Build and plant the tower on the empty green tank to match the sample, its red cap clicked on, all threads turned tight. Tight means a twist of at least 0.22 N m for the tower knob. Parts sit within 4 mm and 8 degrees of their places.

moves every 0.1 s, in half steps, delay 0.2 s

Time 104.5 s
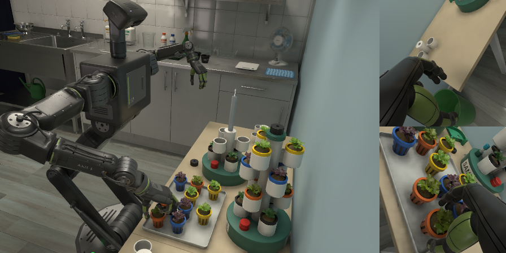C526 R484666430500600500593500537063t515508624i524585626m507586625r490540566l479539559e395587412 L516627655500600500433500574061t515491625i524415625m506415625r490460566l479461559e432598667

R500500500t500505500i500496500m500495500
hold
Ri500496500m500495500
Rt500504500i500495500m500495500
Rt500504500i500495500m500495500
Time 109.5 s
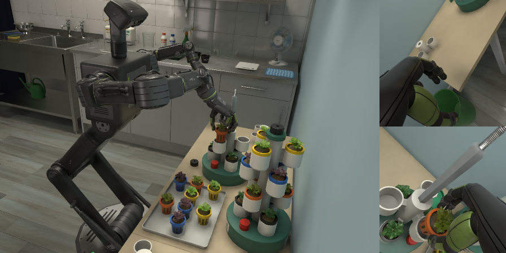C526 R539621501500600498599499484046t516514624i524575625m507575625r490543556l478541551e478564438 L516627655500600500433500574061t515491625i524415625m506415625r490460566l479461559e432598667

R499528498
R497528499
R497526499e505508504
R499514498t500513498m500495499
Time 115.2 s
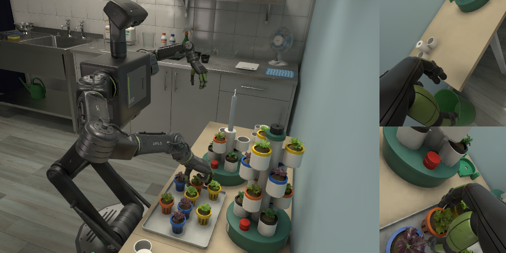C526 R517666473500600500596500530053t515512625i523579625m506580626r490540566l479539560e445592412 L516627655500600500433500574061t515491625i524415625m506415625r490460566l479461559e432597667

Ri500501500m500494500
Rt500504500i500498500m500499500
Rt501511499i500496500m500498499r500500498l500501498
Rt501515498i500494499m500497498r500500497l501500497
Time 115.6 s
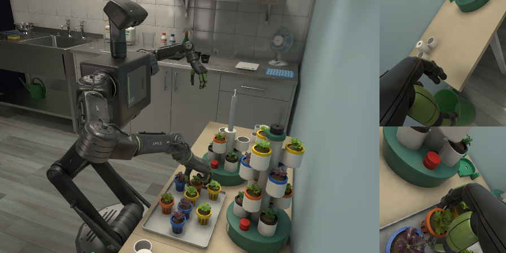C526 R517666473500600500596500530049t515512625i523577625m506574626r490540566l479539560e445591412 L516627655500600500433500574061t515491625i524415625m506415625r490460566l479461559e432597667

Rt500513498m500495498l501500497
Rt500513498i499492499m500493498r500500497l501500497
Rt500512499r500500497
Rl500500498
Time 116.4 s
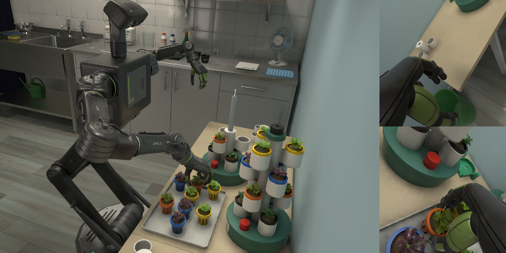C526 R517666473500600500596500530046t515514625i524575625m507575625r491540560l479539554e445592412 L516627655500600500433500574061t515491625i524415625m506415625r490460566l479461559e432597667

R499462503
R501436504r499501499l500501499e498462497
R504414502
R518408502498496501500
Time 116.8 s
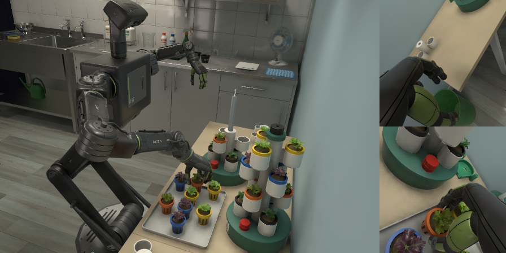C526 R517663473500600500596500530046t515514624i524575625m507575625r491541557l479540552e445590412 L516627655500600500433500574061t515491625i524415625m506415625r490460566l479461559e432597667

R544416504498488501500t502513499r500501499l500501499
R568430507500482500500
R583442509500478500500
R588448512500476500500
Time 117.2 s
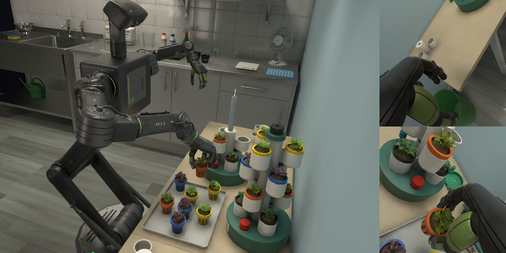C526 R522644474500600500594500533046t515514624i524575625m507575625r490542556l478541551e447580413 L516627655500600500433500574061t515491625i524415625m506415625r490460566l479461559e432598667

R586448519501474497500
R579448531501474497500
R573450542500474500500
R562450555500474500500
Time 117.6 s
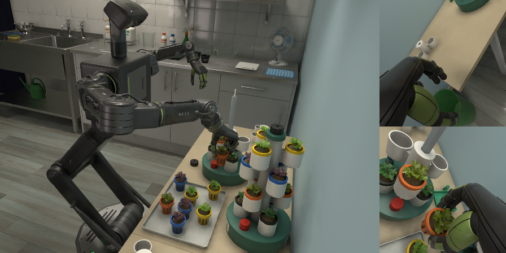C526 R541632478500600500587500550046t516514625i524575625m507575625r490542556l478542551e460575420 L517627655500600500433500574061t515491625i524415625m506415625r490460566l479461559e432598667

R552448566500474500500e562488559
R545450573499476498500e562484566
R543454577501476497500e557488570
R533476567502478499500
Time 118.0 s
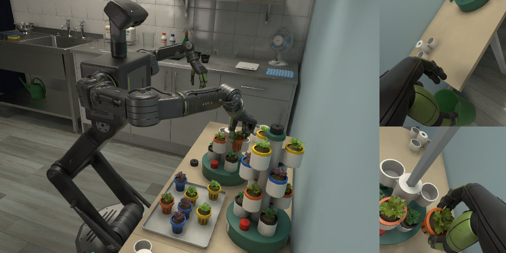C526 R555621490499600500575500566046t516514625i524575625m507575625r490542556l478542551e475573432 L517627655500600500433500574061t515491625i524415625m506415625r490460566l479461559e432598667

R520512544500486500500
R510526522500494500500
hold
R497500499
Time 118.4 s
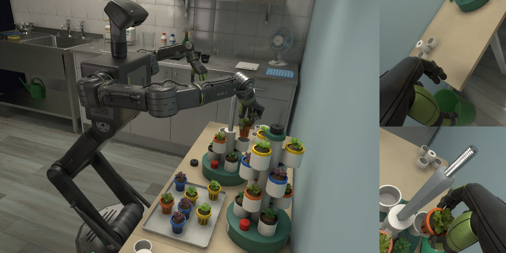C526 R563616505499600500564500577046t516514625i524575625m507575625r490542556l478542551e485573445 L517627655500600500433500574061t515491625i524415625m506415625r490460566l479461559e432598667

R496498498501500497500
hold
hold
R501510504502500503500
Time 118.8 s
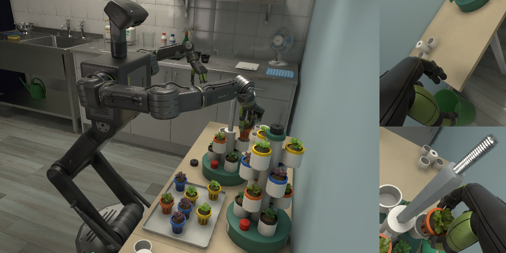C526 R563618505500600500563500578046t516514625i524575625m507575625r490542556l478542551e486574445 L517627655500600500433500574061t515491625i524415625m506415625r490460566l479461559e432598667

R503524508503500508500
R502530506
R498528501501500502500
R496528498
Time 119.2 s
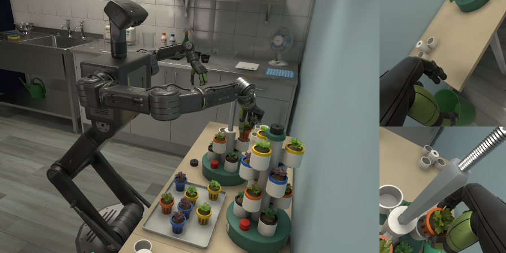C526 R563621507498600501563500578046t516514625i524575625m507575625r490542556l478542551e487576447 L516627655500600500433500574061t515491625i524415625m506415625r490460566l479461559e432598667

R498528497
R498526497
R496526498
R497514499
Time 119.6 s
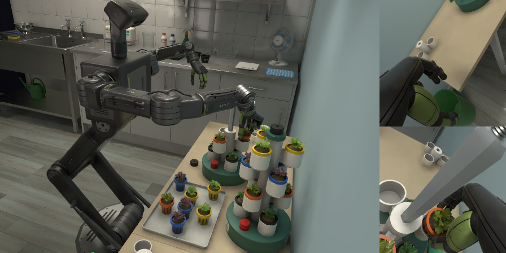C526 R564628507497600502563501578046t516514625i524575625m507575625r490542556l478542551e487580447 L517627655500600500433500574061t515491625i524415625m506415625r490460566l479461559e432598667

R499502498
hold
hold
Rt500510499i499495499m500496499r500501500
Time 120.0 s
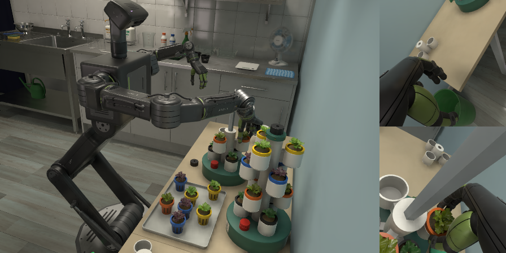C526 R564631507497600502563501578047t516514625i524576625m507575625r490543556l478542551e487582446 L517627655500600500433500574061t515491625i524415625m506415625r490460566l479461559e432598667

Rt500503500i500498500m500499500r500501500
Rt500499500i500501500m500501500r500499500
Rt500497500i500503500m500503500r500499500
Rt500495500i500505500m500505500
Rt500492500i500510500m500511500r500499504l500498504
Rt500496500i500508500m500508500r500499503l500499503
Ri500504500r500499507l501498506
Rt500501500
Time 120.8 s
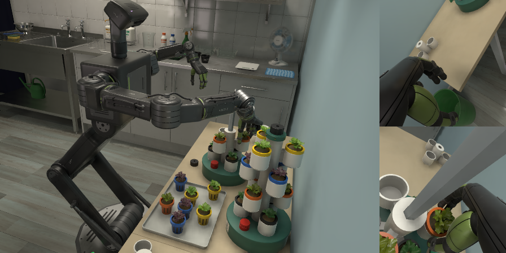C526 R563632507497600502563501578058t516508625i524582626m507581625r490542557l478541552e487582446 L517627655500600500433500574061t515491625i524415625m506415625r490460566l479461559e432598667

Rl500500503
R497494499r500500502l500500502e502488503
R499468498r500500502l500500502
R497440495
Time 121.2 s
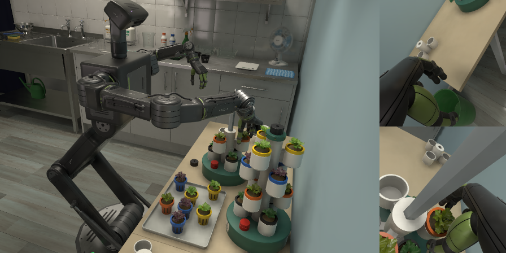C526 R563632507497600502563501578064t515507625i524586626m507586625r490541564l479539557e487582446 L517627655500600500433500574061t515491625i524415625m506415625r490460566l479461559e432598667

R486422480499496498500
R472422459498490497500r500500501
R457458433495484493500e462482448
R444500415494480492500e444506429
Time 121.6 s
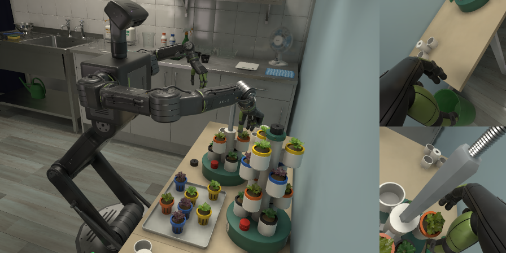C526 R562621505497600501562501578063t515507625i524586626m507586625r490541565l478539559e486576445 L517627655500600500433500574061t515491625i524415625m506415625r490460566l479461559e432598667

R439524406494478492500e438522426
R437530407494478492500e434526431
R434532414495478489500e430526436
R430532419495478489500e423524441
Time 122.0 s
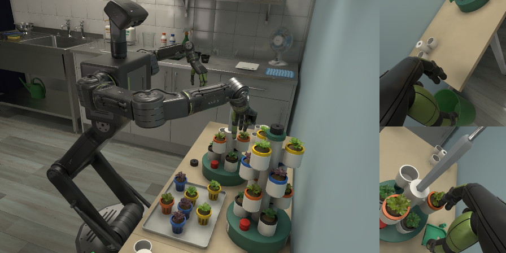C526 R552618488503600498551500586064t515507625i524586626m507586625r490540566l478539559e475576431 L516627655500600500433500574061t515491625i524415625m506415625r490460566l479461559e432597667

R423534422496476491500e417526445
R418534425496476491500e414524452
R414532430496478491500
R409534438496478491500
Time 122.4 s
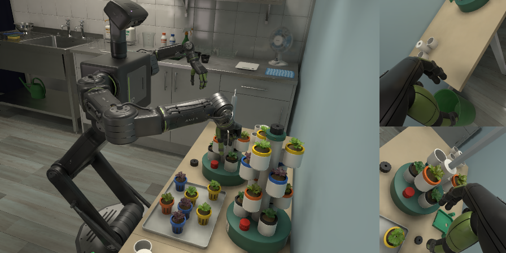C526 R537626471512599496535500594063t515507625i524586626m507586625r490540566l478539559e458582418 L516627655500600500433500574061t515491625i524415625m506415625r490460566l479461559e432598667

R405532446496478491500
R401532451498478489500
R399532455499478491500
R400534457499478491500
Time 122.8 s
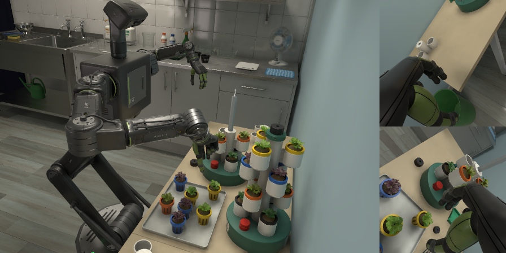C526 R517633457521598496518500598063t515507625i524586626m507586625r490540566l478539559e436587410 L516627655500600500433500574061t515491625i524415625m506415625r490460566l479461559e432597667

R407548459499478491500
R420560465500482493500
R451570478501488497500
R482570491
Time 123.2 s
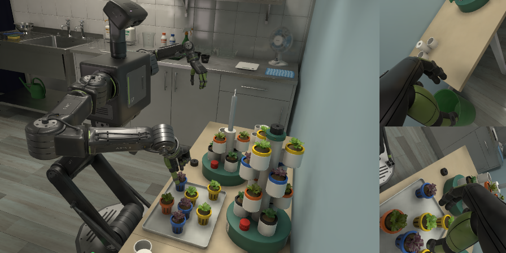C526 R496642448529596499502500600063t515507625i524586626m507586625r490540566l478539559e413588408 L516627655500600500433500574061t515491625i524415625m506415625r490460566l479461559e432597667

R498544497
R502514499
hold
hold
